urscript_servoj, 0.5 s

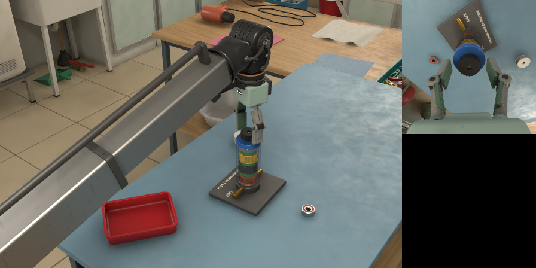R joints 6 106 281 274 0 -106 18, 1018 -109 178, 0 0 -100, 42 91 0, 60. Torso joints 449. Base. Camera 219 -646 788, 64 55 -54, 63 -77 -4
servoj([0.1128, 1.8571, 0.281, 0.274, 0.0026, -1.8564, 0.3174])
rq_move(96)
set_torso([0.449])
set_base([0.000, 0.000, 0.0000])

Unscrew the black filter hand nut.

servoj([0.1129, 1.8549, 0.280, 0.274, 0.0027, -1.8534, 0.3172])
rq_move(181)
